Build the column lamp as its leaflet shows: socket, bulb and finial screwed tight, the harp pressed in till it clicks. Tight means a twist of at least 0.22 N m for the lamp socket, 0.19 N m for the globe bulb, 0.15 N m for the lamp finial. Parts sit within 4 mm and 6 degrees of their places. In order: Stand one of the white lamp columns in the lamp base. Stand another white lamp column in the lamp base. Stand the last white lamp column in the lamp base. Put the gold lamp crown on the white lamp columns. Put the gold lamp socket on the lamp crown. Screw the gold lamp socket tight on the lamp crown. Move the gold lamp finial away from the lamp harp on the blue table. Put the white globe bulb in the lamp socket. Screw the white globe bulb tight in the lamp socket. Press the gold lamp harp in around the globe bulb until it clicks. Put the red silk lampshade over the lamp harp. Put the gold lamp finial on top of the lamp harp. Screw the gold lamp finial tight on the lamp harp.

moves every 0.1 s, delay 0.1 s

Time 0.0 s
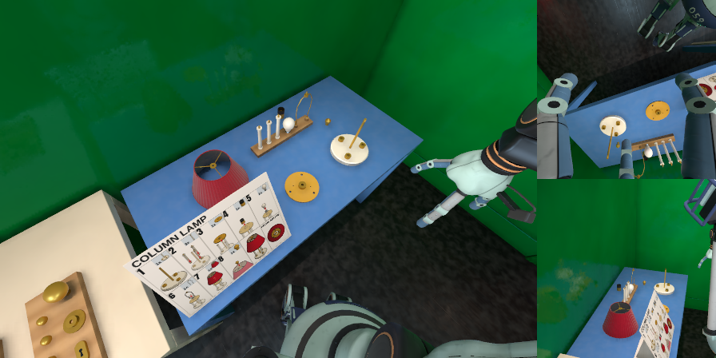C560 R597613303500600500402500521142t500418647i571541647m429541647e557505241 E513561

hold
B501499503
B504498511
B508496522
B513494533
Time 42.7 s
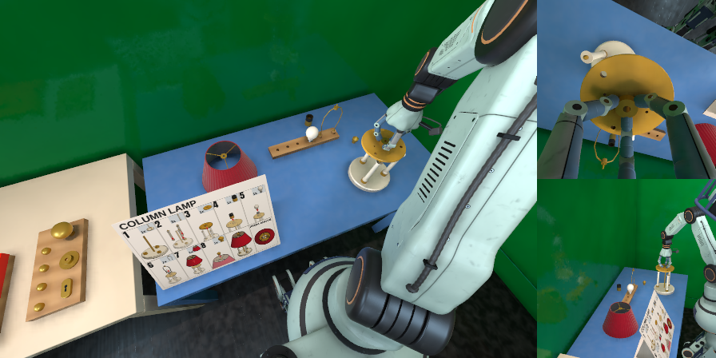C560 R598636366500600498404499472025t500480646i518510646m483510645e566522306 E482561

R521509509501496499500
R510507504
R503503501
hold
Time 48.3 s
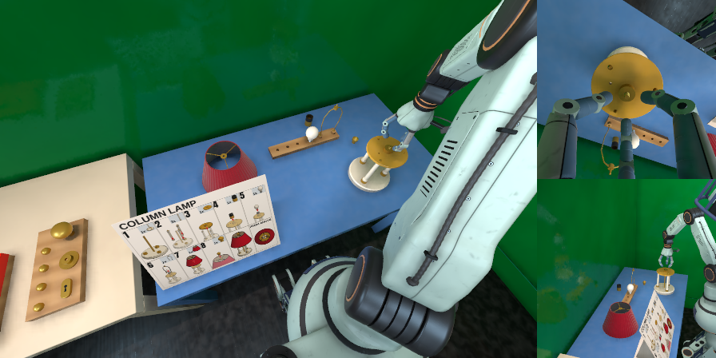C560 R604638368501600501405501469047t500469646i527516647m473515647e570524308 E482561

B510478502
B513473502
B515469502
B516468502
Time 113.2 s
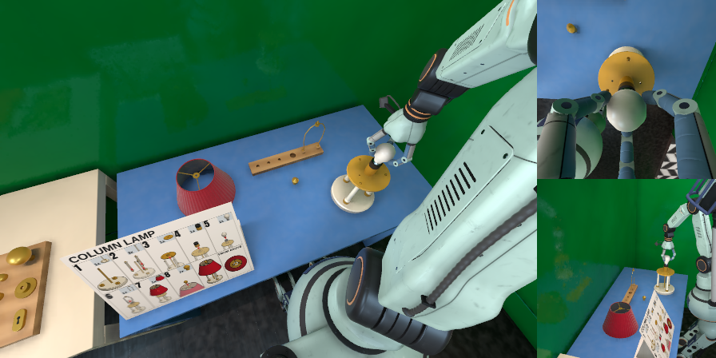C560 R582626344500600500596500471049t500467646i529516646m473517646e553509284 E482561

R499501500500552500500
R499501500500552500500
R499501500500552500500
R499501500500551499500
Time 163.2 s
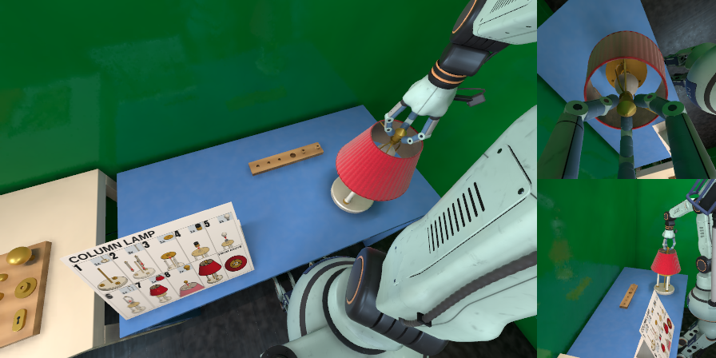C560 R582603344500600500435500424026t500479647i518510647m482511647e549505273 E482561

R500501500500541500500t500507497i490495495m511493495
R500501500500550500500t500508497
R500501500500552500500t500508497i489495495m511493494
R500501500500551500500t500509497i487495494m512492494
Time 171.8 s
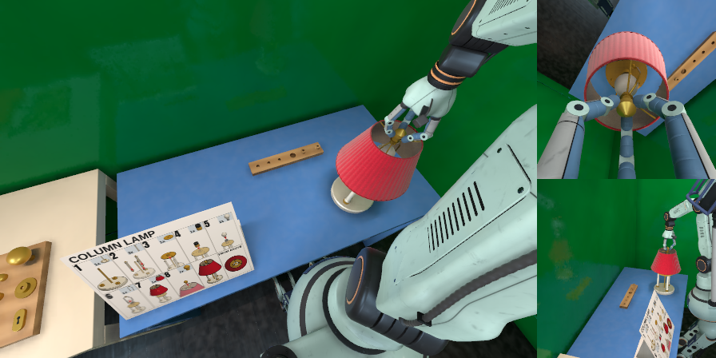C560 R582604344499600500471500596023t500481646i517509646m483510646e549505274 E482561

R500501500500552500500
R500501500500552500500
R500501500500553500500
R500501500500551500500m511490493
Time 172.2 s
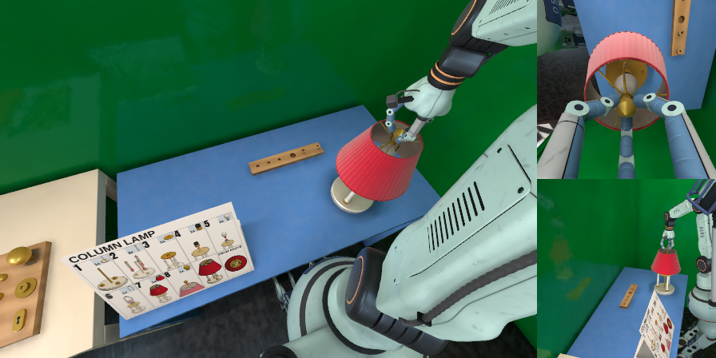C560 R582604344499600500547500588023t500481646i517509646m483510646e549505273 E482561

R500501500500551500500
R500501500499552500500
R500501500499553500500
R500501500500552500500
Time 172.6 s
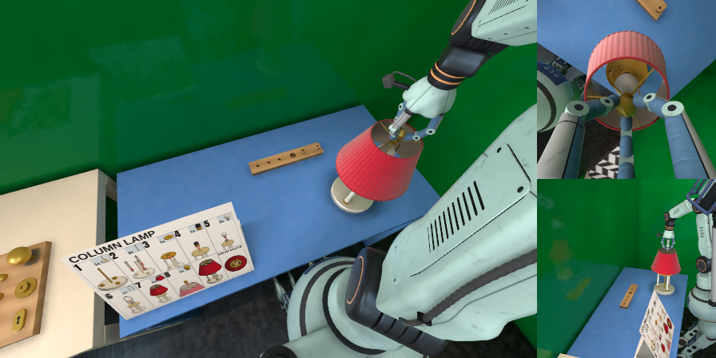C560 R582604344499600499595501530022t500481646i516509646m483510646e549505274 E482561

R500501499500552500500
R500501499500551500500
R500501500500552500500
R499501500500551500500
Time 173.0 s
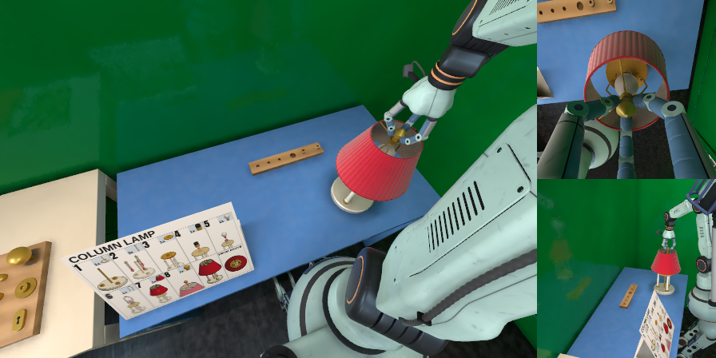C560 R582604344499600500589501454022t500481646i516509646m483509646e549505274 E482561

R499501500499551500500
R500501500499551500500i488492494m510490494
R500501500500551499500
R499501500500553499500
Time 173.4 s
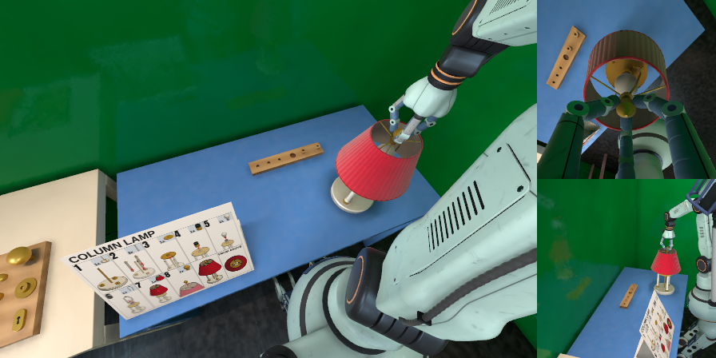C560 R582604344499600500532500405022t500481646i516509646m483509646e549505273 E482561

R499501500500552500500
R500501500500540500500
R500501500500519500500
R499501501500505500500
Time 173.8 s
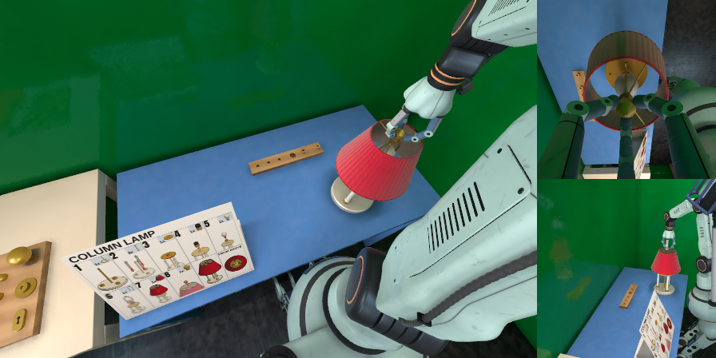C560 R582604344500600500477500403023t500480646i516509646m483509646e549505273 E482561

hold
R500501500
Rt500506498i494496498m505495497
R500500501t500501500i500500501m501500500
Rt500498500i502501500m498501500
R500500500500498500500t500496500i503502500m497502500
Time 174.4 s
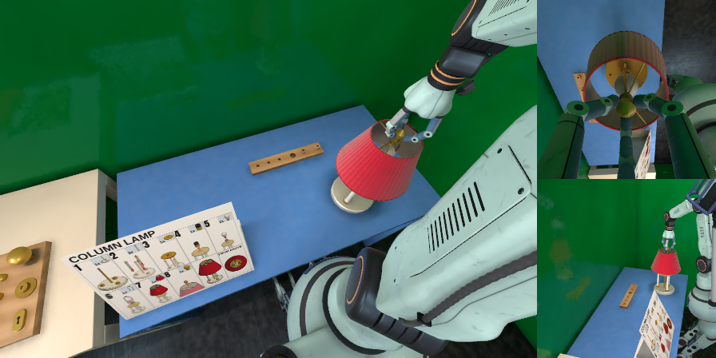C560 R582604344500600500476500403025t500480647i517510647m482510646e549505273 E482561

R500499500500485500500
R500499500500464500500m498500500
R500500500500449500500i502501500m499500500
R500500500500445500500t500499500
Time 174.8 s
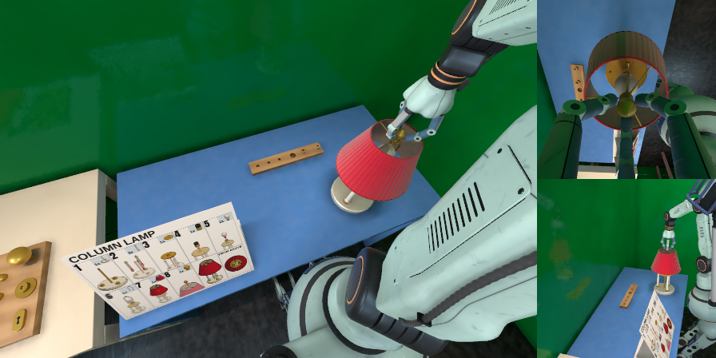C560 R582604344500600500512500401031t500476647i520511647m479511646e549505273 E482561

R500500500500443500500m499501501
R500500500500443501500
R500500500500444501500
R500500500500444500500
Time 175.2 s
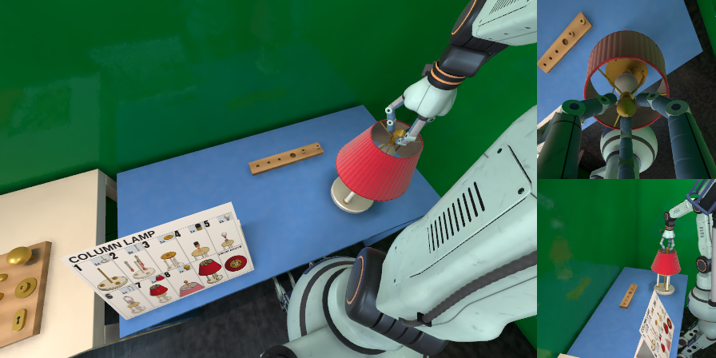C560 R582604344499600500583501444033t500475647i521512647m478512647e549505273 E482561

R500500500500443500500
R500500500500444500500
R500500500500443500500
R500500500500444500500
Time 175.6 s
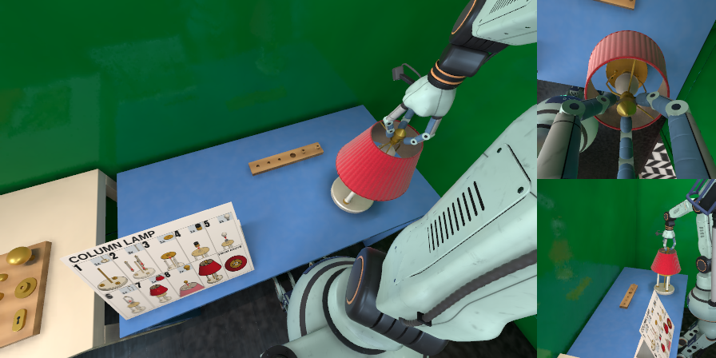C560 R582604344500600500597500525033t500475647i521512647m478512647e549505273 E482561

R500500500500443501500
R500500500500444501500
R500500500500443500500
R500500500501443500500
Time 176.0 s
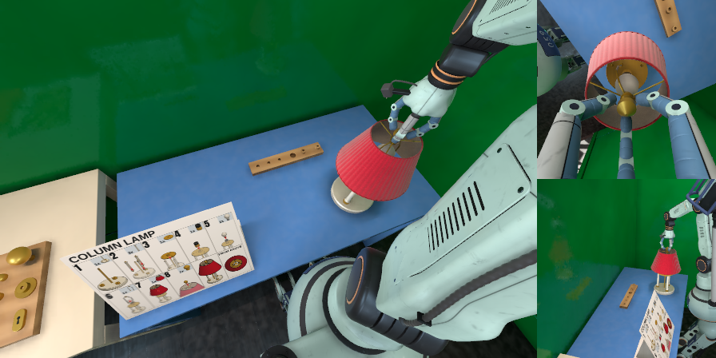C560 R582604344499600500545501589034t500475647i521512647m478512647e549505273 E482561

R500500500500443500500
R500500500500444500500
R500500500500444500500
R500500500500444500500
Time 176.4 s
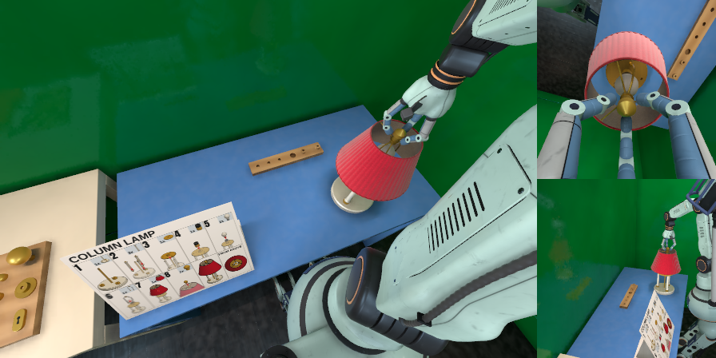C560 R582604344499600500462500592034t500475647i521512647m478512647e549505273 E482561

R500500500500444500500
R500500500500444500500
R500500500500443500500
R500500500500444500500
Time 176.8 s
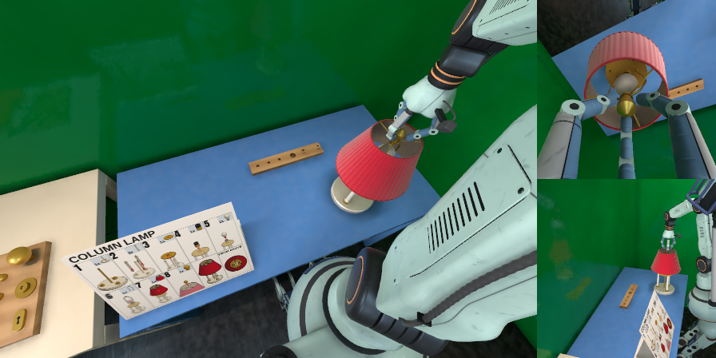C560 R582604344499600500406500533034t500475647i521512647m478512647e549505273 E482561

R500500500500456500500
R500500500500479500500
hold
hold
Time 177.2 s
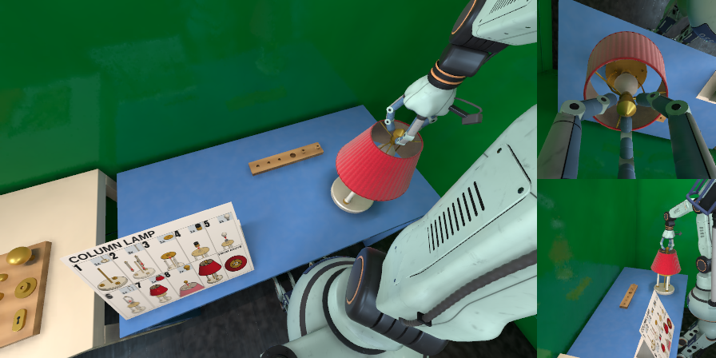C560 R582604344500600500402499483034t500475647i521512647m478512647e549505273 E482561

Rt500505500i496498500m505497500
hold
Rt500505500i496498500m505497500
Rt500501500i495497500m504498500
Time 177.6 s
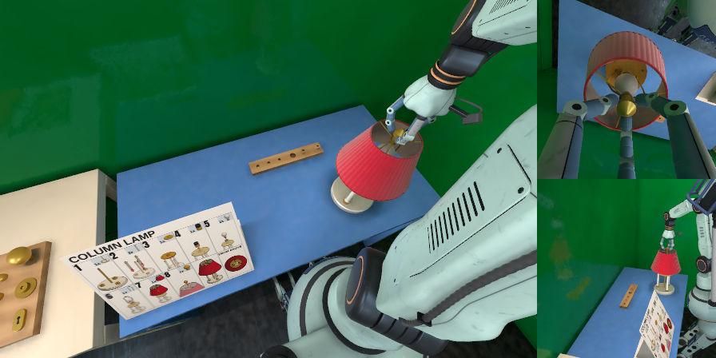C560 R582604344500600500401500483026t500479647i518511647m482510647e549505273 E482561

R500501500500505500500t500505497i494497497m507496496
R500501500500524500500t500510496i488493494m513493493
R500501500500543500500t500511495i487493493m514492492
R500500500500552500500t500511495i486493493m514492492
